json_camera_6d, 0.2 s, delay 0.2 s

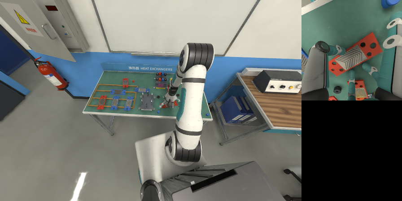R 179 28 979, 0 58 81, -23 -79 56, 60, tips 0 -38 140, 113 -37 129, 22 31 140, -22 31 140, -113 -37 129. Base. Camera 828, 0 -58 -82
{"arm": {"position": [0.179, 0.028, 0.979], "rotation": [-0.973, 0.188, -0.134, -0.231, -0.793, 0.564], "gripper": 0.060, "thumb": [0.000, -0.038, 0.140], "index": [0.113, -0.037, 0.129], "middle": [0.022, 0.031, 0.140], "ring": [-0.022, 0.031, 0.140], "little": [-0.113, -0.037, 0.129]}, "base": [0.000, 0.000, 0.000]}

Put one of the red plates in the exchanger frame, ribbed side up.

{"arm": {"position": [0.180, 0.032, 0.985], "rotation": [-0.972, 0.190, -0.135, -0.233, -0.793, 0.563], "gripper": 0.061, "thumb": [0.000, -0.038, 0.139], "index": [0.113, -0.037, 0.129], "middle": [0.022, 0.031, 0.140], "ring": [-0.022, 0.031, 0.140], "little": [-0.113, -0.037, 0.129]}, "base": [0.000, 0.000, 0.000]}
